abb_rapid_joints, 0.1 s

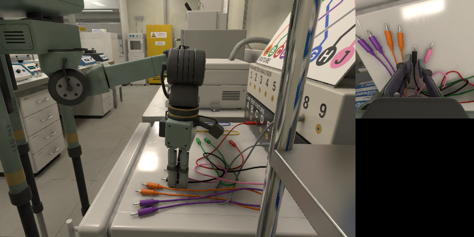R joints -33 99 83 118 -104 -92 100, 589 -191 19, -5 0 -100, 11 99 0, 16. Torso joints 618. Base. Camera 638 -609 309, -12 94 -33, 99 13 0
MoveAbsJ [-33.1,99.3,83.3,118.5,-104.2,-91.7,100.3], vmax, fine, tool0;
g_MoveTo 15.9;
Set_torso [617.8];
Set_base [0.0,0.0,0.0];

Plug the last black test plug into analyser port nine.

MoveAbsJ [-32.8,99.4,83.5,118.3,-104.3,-92.0,100.2], vmax, fine, tool0;
g_MoveTo 0.0;
